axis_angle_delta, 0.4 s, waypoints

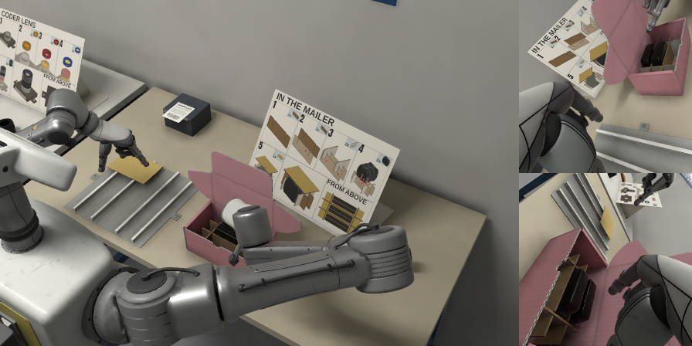R 542 -113 143, 51 -8 -85, 24 97 5, 71, tips 9 -8 133, 16 110 135, 7 47 80, -11 43 71. L 520 272 188, 0 -1 -100, -71 71 -1, 71, tips 9 9 133, 17 -110 135, 7 -47 80, -11 -43 71. Base. Camera -267 -675 1257, 61 40 -68, 53 -85 -1

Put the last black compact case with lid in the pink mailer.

right position: -1.4 -14.2 2.7; rotation: 0.24 0.69 -0.68 25.9; gripper: 7.1; thumb: 0.0 0.0 0.1; index: 0.0 0.1 0.0; middle: 0.0 0.0 0.0; ring: 0.0 0.0 0.0
left position: 0.0 -0.1 0.0; rotation: 1.00 -0.07 0.05 0.2; gripper: 7.0; thumb: 0.0 0.0 0.0; index: 0.0 0.0 0.0; middle: 0.0 0.0 0.0; ring: 0.0 0.0 0.0
base: 0.0 0.0 0.0
